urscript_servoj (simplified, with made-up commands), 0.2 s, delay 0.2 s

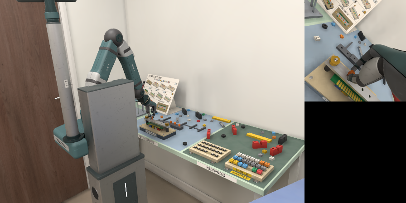R joints 84 24 138 -22 1, 121 -436 960, 2 -4 -100, 8 -100 4, 1, tips 15 36 124, 16 59 125, 7 45 62. Torso joints 711. Base. Camera -987 507 1518, 72 -62 -30, -66 -74 -6
servoj([1.4683, 0.4228, 2.4080, -0.3786, 0.0232])
rq_move(251)
set_thumb([0.015, 0.036, 0.124])
set_index([0.016, 0.059, 0.125])
set_middle([0.007, 0.045, 0.062])
set_torso([0.711])
set_base([0.000, 0.000, 0.0000])

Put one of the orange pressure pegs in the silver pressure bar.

servoj([1.4683, 0.3932, 2.4120, -0.3505, 0.0228])
rq_move(219)
set_thumb([0.015, 0.026, 0.124])
set_index([0.016, 0.068, 0.125])
set_middle([0.007, 0.045, 0.064])
